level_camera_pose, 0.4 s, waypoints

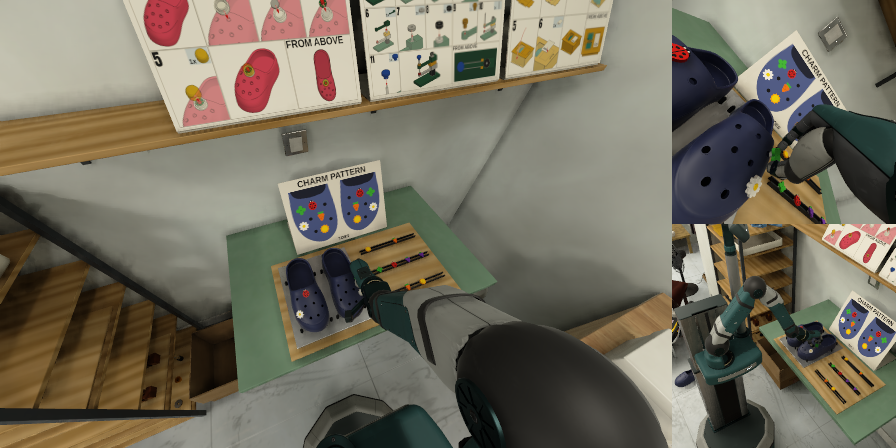R 74 675 338, 7 95 29, -31 -26 92, 11, tips 15 28 125, 15 63 125, 6 43 71. Base. Head 70 50. Camera 1618, 0 77 64, 100 0 0
R518669334507595529469474592011t500500500i500500500m500500500 B500500500 E500500

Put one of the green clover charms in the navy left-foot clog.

R518670335505596528470475592000t500503499i500498500
